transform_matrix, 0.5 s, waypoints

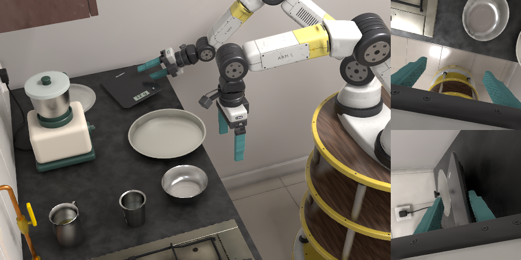R 766 -572 50, 90 -24 -36, -40 -11 -91, 50. L 664 112 218, 0 0 -100, 0 -100 0, 110. Camera 1057 1129 1160, -21 -74 -63, -95 30 -3
right matrix: -0.177 -0.396 0.901 0.766 -0.965 -0.109 -0.238 -0.572 0.193 -0.912 -0.363 0.050; gripper: 0.050
left matrix: 1.000 0.000 -0.002 0.664 0.000 -1.000 0.002 0.112 -0.002 -0.002 -1.000 0.218; gripper: 0.110

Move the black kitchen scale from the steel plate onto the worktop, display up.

right matrix: -0.143 -0.524 0.840 0.756 -0.956 -0.146 -0.255 -0.575 0.256 -0.839 -0.480 0.041
left matrix: 1.000 0.000 -0.001 0.664 0.000 -1.000 0.000 0.112 -0.001 0.000 -1.000 0.218
